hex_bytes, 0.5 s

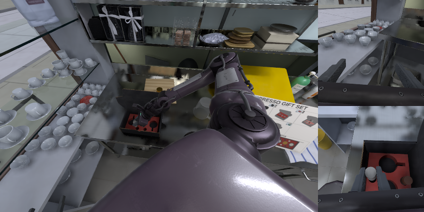R -156 618 342, -64 77 -1, -1 1 100, 22. L -513 667 -62, -36 29 89, 93 4 36, 110. Base. Head -42 52. Camera 1577, 0 79 61, 100 0 0

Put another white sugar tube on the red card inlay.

71C7E89018237FE7DDE0F800800800800800800000800800800800800
